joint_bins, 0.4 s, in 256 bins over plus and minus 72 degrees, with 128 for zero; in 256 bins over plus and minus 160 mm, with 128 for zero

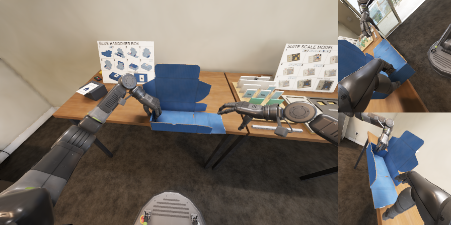R joints 59 76 -60 109 111 -39 -37, 471 -261 899, 18 25 -95, 57 76 31, 96, tips 15 -13 123, 21 104 125, 4 107 125, -12 107 122, -28 104 102. L joints 60 26 -41 77 85 -93 -62, 516 120 845, -1 -1 -100, 16 99 -1, 6, tips 16 -36 125, 23 -59 125, 6 -56 124, -10 -42 57, -22 -42 52. Torso joints 239. Base. Head 4 43. Camera 120 4 1325, 67 5 -74, 6 -100 -1

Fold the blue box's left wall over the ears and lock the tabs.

128 128 128 128 128 128 128 255 128 128 128 128 128 128 128 128 128 128 128 128 128 128 128 128 128 128 128 128 128 128 34 128 133 129 128 123 129 128 123 129 128 128 128 128 128 128 128 128 128 128 128 128
